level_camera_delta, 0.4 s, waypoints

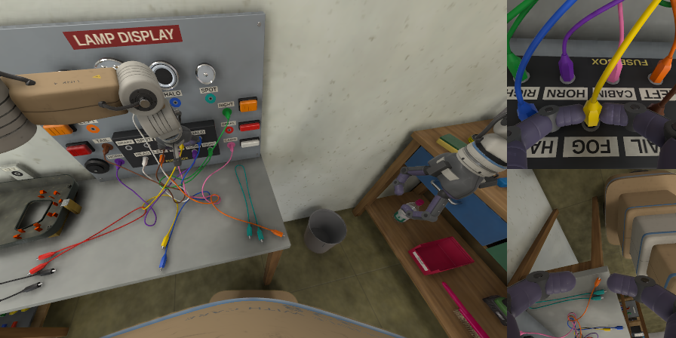R 342 398 228, -29 95 4, -13 0 -99, 26, tips 0 -22 130, 0 21 130. L -236 442 463, -16 84 52, -96 0 -29, 9, tips 0 14 129, 0 -12 130. Base. Head 0 50. Camera 1468, 0 77 64, 100 0 0

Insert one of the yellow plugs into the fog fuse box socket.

R500500500500500500501t500500500i500500500 L499499505500501500491t500487492i500519488 B500499500 E502499
